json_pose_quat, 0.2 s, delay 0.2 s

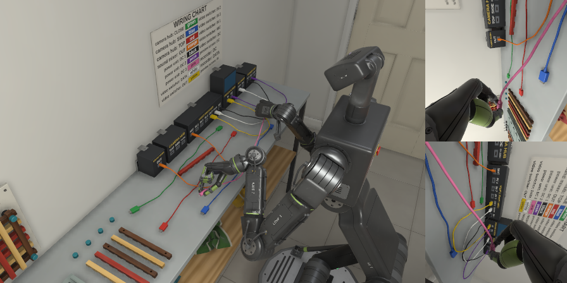R 424 -258 1000, 18 -82 -54, 98 22 0, 1, tips 16 36 124, 16 57 126, 7 45 62, -10 43 56, -22 42 51. L 405 302 998, 15 81 -56, -98 18 0, 0, tips 16 -37 123, 16 -59 125, 6 -45 62, -10 -43 56, -22 -42 51. Base. Camera -85 1024 1911, 42 -67 -62, -85 -52 -1
{"right": {"position": [0.424, -0.258, 1.000], "rotation": [0.372, 0.548, 0.687, -0.300], "gripper": 0.001, "thumb": [0.016, 0.036, 0.124], "index": [0.016, 0.057, 0.126], "middle": [0.007, 0.045, 0.062], "ring": [-0.010, 0.043, 0.056], "little": [-0.022, 0.042, 0.051]}, "left": {"position": [0.405, 0.302, 0.998], "rotation": [0.359, -0.568, 0.678, 0.298], "gripper": 0.000, "thumb": [0.016, -0.037, 0.123], "index": [0.016, -0.059, 0.125], "middle": [0.006, -0.045, 0.062], "ring": [-0.010, -0.043, 0.056], "little": [-0.022, -0.042, 0.051]}, "base": [0.000, 0.000, 0.000]}

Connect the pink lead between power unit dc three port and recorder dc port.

{"right": {"position": [0.425, -0.259, 0.999], "rotation": [0.371, 0.548, 0.687, -0.300], "gripper": 0.000, "thumb": [0.016, 0.047, 0.120], "index": [0.018, 0.045, 0.122], "middle": [0.007, 0.045, 0.063], "ring": [-0.011, 0.043, 0.055], "little": [-0.021, 0.042, 0.051]}, "left": {"position": [0.406, 0.301, 0.998], "rotation": [0.359, -0.567, 0.678, 0.298], "thumb": [0.017, -0.046, 0.120], "index": [0.018, -0.049, 0.122], "middle": [0.006, -0.045, 0.063], "ring": [-0.010, -0.043, 0.055], "little": [-0.021, -0.042, 0.051]}, "base": [0.013, -0.110, 0.003]}
